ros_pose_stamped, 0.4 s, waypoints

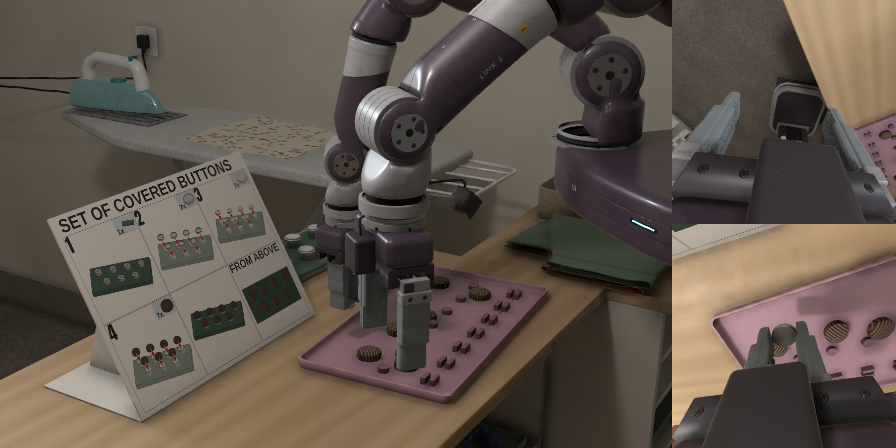R 406 -312 861, -1 0 -100, -82 -57 1, 28. L 535 192 1039, 0 0 -100, 0 -100 0, 94. Base. Camera 910 1104 1503, -31 -89 -33, -95 33 0
right_pose: {position: {x: 0.4058, y: -0.3121, z: 0.8612}, orientation: {x: 0.885, y: -0.465, z: -0.002, w: 0.002}}
right_gripper: {position: 0.0276}
left_pose: {position: {x: 0.5351, y: 0.1916, z: 1.0393}, orientation: {x: 1.000, y: 0.000, z: -0.001, w: 0.000}}
left_gripper: {position: 0.0940}
base: {forward: 0.0000, left: 0.0000, turn_left: 0.000}

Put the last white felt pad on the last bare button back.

right_pose: {position: {x: 0.3402, y: -0.4099, z: 0.8942}, orientation: {x: 0.885, y: -0.465, z: -0.003, w: 0.003}}
right_gripper: {position: 0.0253}
left_pose: {position: {x: 0.5350, y: 0.1908, z: 1.0395}, orientation: {x: 1.000, y: 0.000, z: 0.000, w: 0.000}}
